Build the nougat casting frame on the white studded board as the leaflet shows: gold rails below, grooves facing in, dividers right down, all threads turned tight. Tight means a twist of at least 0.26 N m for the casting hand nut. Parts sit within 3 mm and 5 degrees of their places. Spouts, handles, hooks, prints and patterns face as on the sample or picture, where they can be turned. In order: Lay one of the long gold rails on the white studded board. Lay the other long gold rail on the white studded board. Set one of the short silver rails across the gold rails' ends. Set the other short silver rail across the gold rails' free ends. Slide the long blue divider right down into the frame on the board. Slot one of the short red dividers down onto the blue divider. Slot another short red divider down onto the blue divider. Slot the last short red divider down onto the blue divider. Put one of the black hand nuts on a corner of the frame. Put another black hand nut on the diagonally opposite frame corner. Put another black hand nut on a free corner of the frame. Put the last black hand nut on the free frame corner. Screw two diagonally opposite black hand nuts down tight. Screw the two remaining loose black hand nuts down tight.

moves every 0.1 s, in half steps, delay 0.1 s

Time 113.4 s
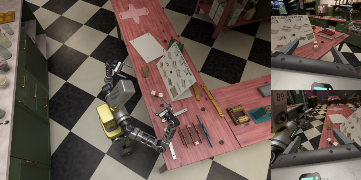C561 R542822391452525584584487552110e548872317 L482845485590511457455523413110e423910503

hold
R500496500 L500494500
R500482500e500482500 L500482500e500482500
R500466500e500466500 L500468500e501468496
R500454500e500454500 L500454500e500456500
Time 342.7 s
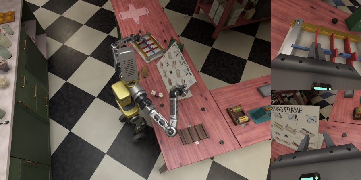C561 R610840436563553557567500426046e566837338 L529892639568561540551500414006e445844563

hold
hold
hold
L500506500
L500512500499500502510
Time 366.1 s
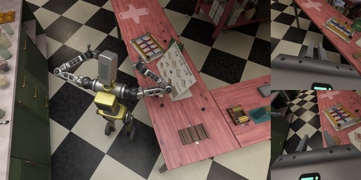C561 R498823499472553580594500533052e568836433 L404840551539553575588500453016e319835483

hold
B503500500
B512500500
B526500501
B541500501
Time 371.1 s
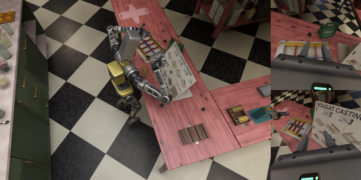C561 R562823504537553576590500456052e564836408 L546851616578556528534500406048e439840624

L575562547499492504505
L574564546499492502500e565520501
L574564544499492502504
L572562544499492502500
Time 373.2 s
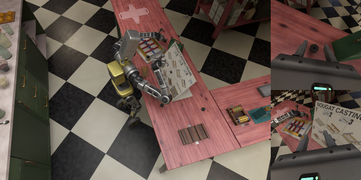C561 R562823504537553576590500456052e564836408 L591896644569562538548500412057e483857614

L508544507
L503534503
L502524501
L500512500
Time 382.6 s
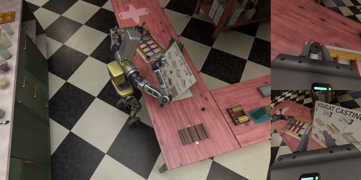C561 R562823504537553577590500456052e564836408 L541893672569562538548500412035e438847623

hold
L501506498500500500517
hold
hold
L501498503
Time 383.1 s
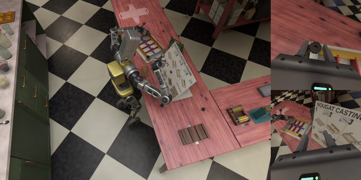C561 R562823504537553576590500456052e564836408 L541894671569562538548500412052e438847623

hold
hold
hold
R511490493497502501500 L500484500
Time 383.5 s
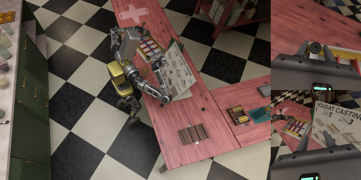C561 R562823504537553576590500456052e564836408 L541894672569562538548500412052e438847623

R526478485493502502500 L501464498
R544470468490504505500 L499438496
R558470449489506507500 L499420491
R565476428490506505500 L495408477500502500500e483468501
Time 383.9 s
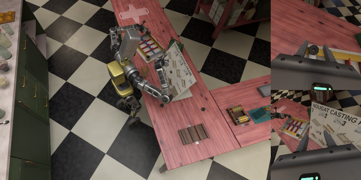C561 R570817498537559572589500454052e563835408 L541882671569562538548500412052e436844623

R568486417491506503503 L494406460501504498500
R566496412493506502500e443500440 L492408447501506498500
R562504410495506503500e427492433 L490414438501506498500
R559510407e413484431 L490416432501506496500
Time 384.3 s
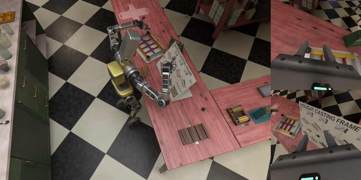C561 R584816479538563567587500450055e551835395 L540862660571560536545500411052e431838622

R557516407499504502500e406478439 L489422429501506496500
R555518406e413472451 L489430421501508496500
R555520406498504499500 L487438414501508496500
R556524409498506499500 L485448409501508496500
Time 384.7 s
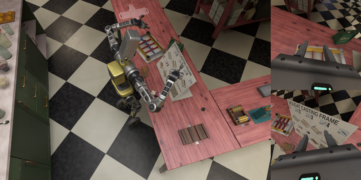C561 R596819459540564566586501448055e533829385 L537846643575558533540500408052e427835621

R559528412498506499503 L484458403501510496500
R562536415500508500500 L486472399501510496500
R563542419500512500500 L486484399501510496500
R563550426500516500500 L486496405501510496500
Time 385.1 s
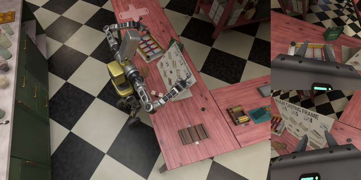C561 R610827440544564563582501443058e528828383 L533839622579555528534500406052e424834620

R565558433498518499500 L489504417501508496500
R567566439499520497500 L491506441
R567572446501524498500 L496506465500504500500
R567578454500526500500 L499504483
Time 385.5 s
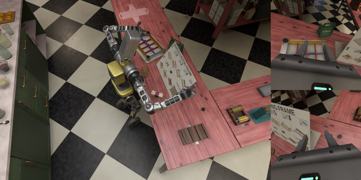C561 R624840426553563556573500431058e527828383 L531840608581553526530501405052e424834620

R566582462500528500500 L500502492
R567586469501530498500
R563588472501530498500 L500500500
R562588476501530498500
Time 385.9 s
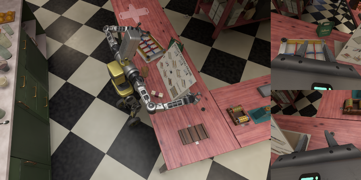C561 R638859419564563544557500418058e532829384 L531840607581554525530500404052e424834620

R564588476501530498500
R564590476501532498500
R562588477501532498500
R557582480501528498500
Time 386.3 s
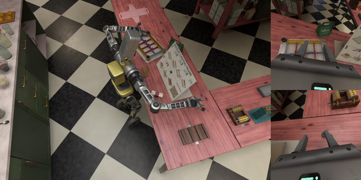C561 R651878413573562529537500407058e540834388 L531840607581554525530500404052e424834620

R550570482501524498500
R535550488501518498500
R521530494503512499500
R509514497
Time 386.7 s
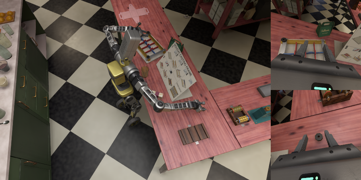C561 R659889410577561519524500403058e547840392 L531840607581554525530500404052e424834620

R505506497500502500500
hold
hold
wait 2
R506510502
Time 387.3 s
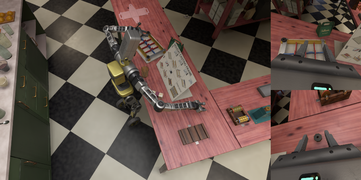C561 R660890409577561518523500403058e548841393 L531840607581554525530500404052e424834620

R511522504500502500500
R517536505
R520544504
R518548502
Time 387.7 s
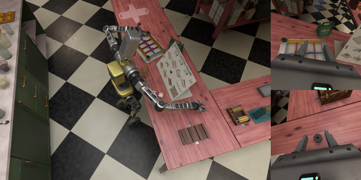C561 R663896410577561518523500403058e551845396 L531840607581554525530500404052e424834620

R512544502
R504534501
R500524500
hold
